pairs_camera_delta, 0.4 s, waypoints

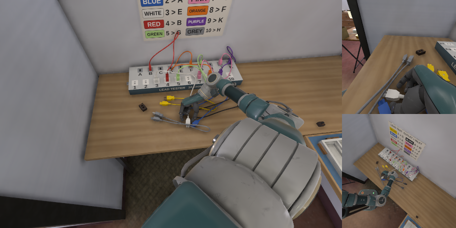R 79 25 785, -11 91 40, -99 -13 4, 22, tips 14 19 125, 15 68 126, 6 44 74, -10 40 66, -21 39 59. Base. Head -45 57. Camera 693, 0 -54 -84

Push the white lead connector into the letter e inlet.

position x=+0 y=+5 z=+0 rotation rx=-0.2 ry=+1.2 rz=-0.4 grip=-1 thumb thumb_x=-1 thumb_y=+2 thumb_z=+1 index index_x=+0 index_y=-3 index_z=+0 middle middle_x=+0 middle_y=+0 middle_z=+0 ring ring_x=+0 ring_y=+0 ring_z=+0 little little_x=+0 little_y=+0 little_z=+0
